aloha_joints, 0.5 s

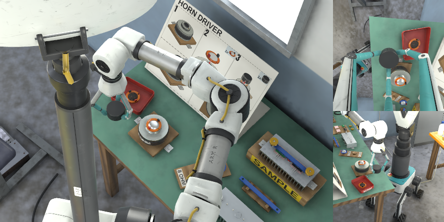R joints 102 13 -98 82 -85 83 -52, 547 82 87, 0 0 -100, 50 -87 0, 52, tips 0 -31 199, 28 16 199, -29 18 199. Torso joints 246. Camera -304 -195 1630, 50 6 -87, 19 -98 3
[1.785, 0.226, -1.719, 1.424, -1.482, 1.451, -0.905, 0.30, 0.000, -0.031, 0.199, 0.028, 0.016, 0.199, -0.029, 0.018, 0.199, 0.246]

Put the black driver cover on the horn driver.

[1.818, 0.437, -1.679, 1.601, -1.474, 1.512, -2.131, 0.21, 0.000, -0.011, 0.194, 0.003, 0.001, 0.191, -0.003, 0.001, 0.191, 0.246]
